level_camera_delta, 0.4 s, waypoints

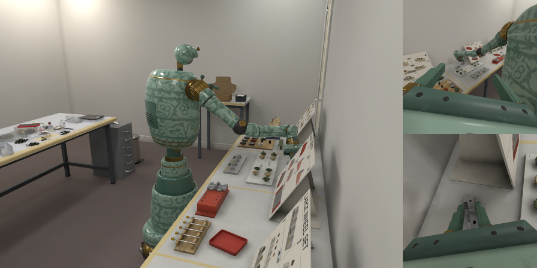R 513 624 1479, 7 75 -65, -99 0 -10, 27. L 62 312 2154, 43 7 -90, -88 25 -40, 110. Base. Camera 1469, 0 28 96, 100 1 0

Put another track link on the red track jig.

R500517499499501500500 L500500500 B500500501
